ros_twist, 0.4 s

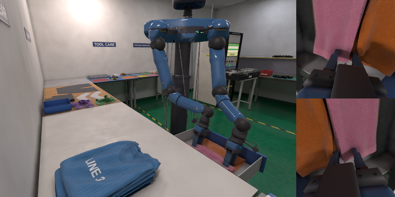R 411 44 699, 20 -27 -94, 56 -75 34, 45. L 582 171 699, 21 -28 -94, -56 75 -35, 45. Base. Camera 1280 -218 1278, -95 -6 -29, -6 100 -1

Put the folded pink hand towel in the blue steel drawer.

right_twist: {linear: {x: -0.020, y: 0.027, z: 0.016}, angular: {x: 0.31, y: 0.22, z: 0.00}}
right_gripper: {position: 0.046}
left_twist: {linear: {x: -0.019, y: 0.027, z: 0.016}, angular: {x: 0.32, y: 0.23, z: 0.00}}
left_gripper: {position: 0.046}
cmd_vel: {linear: {x: 0.000, y: 0.000}, angular: {z: 0.000}}
